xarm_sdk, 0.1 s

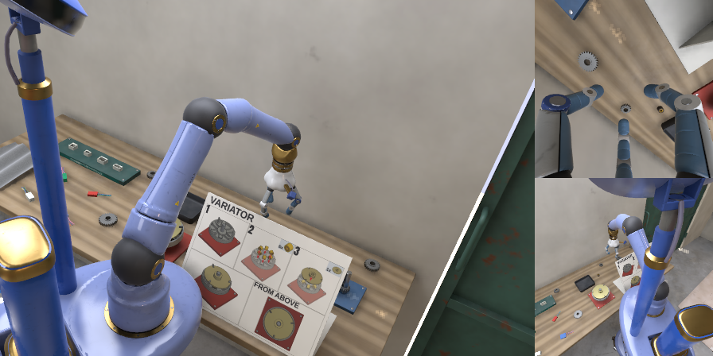R 558 130 153, 0 0 -100, -68 73 -1, 66, tips 0 -41 146, 35 20 147, -35 20 147. Base. Camera -267 -745 1130, 54 61 -59, 80 -59 12
arm.set_servo_cartesian([558.1, 130.3, 152.9, -179.7, 0.1, -137.1])
arm.set_gripper_position(392)
arm.move_thumb(0.0, -40.9, 146.3)
arm.move_index(35.4, 20.2, 146.6)
arm.move_middle(-35.5, 20.2, 146.7)
base.move(0.0, 0.0, 0.0)

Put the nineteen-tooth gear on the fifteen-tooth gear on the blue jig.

arm.set_servo_cartesian([553.0, 150.4, 153.6, -180.0, -0.3, -135.6])
arm.set_gripper_position(394)
arm.move_thumb(0.0, -41.0, 146.3)
arm.move_index(35.0, 20.0, 146.6)
arm.move_middle(-35.0, 20.0, 146.6)
base.move(0.0, 0.1, 0.0)
